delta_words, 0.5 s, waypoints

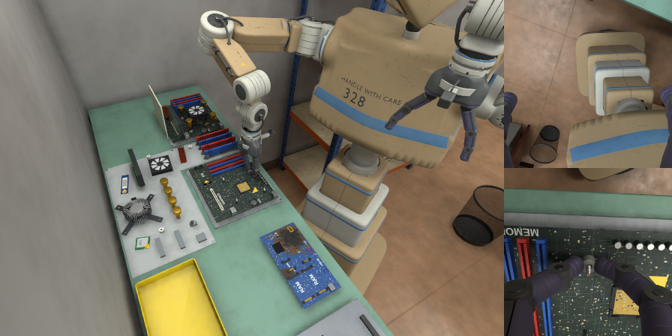R 15 694 683, 1 100 0, 47 0 -88, 8, tips 0 -12 146, 0 13 146. L 366 367 461, 0 100 0, -78 0 63, 126, tips 0 75 146, 0 -74 147. Base. Camera 719, 2 71 71, 100 -3 0

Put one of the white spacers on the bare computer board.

R right 0 tipaway 0 open 5t500497500i500503500 L left 1
